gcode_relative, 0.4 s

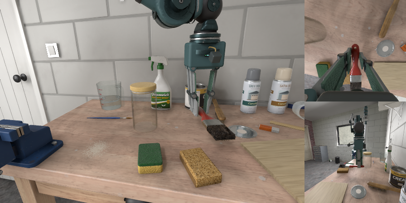R 1005 205 112, 0 0 -100, 100 9 0, 30. Camera 867 -335 316, -5 95 -32, 100 4 -4

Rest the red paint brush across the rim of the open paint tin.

G91 G1 X12.3 Y11.4 Z21.7 A-0.1 B0.1 C-12.4 S20.5
